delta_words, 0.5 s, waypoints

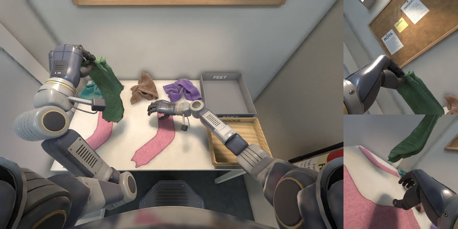R -89 644 392, -56 82 11, -80 -57 17, 50, tips 15 14 125, 21 79 126, 4 79 125, -13 80 122, -27 82 110. L -249 277 369, -1 57 82, 0 82 -57, 1, tips 14 -36 125, 20 -52 126, 3 -52 127, -13 -47 122, -28 -49 109. Base. Head 0 58. Camera 1508, 0 85 53, 100 0 0

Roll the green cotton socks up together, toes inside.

R left 1 near 1 close 1t500500500m500500500l500500500 L left 1 close 1t503479492i500513495m501507496r500500500l500500500 B500500500 E501499
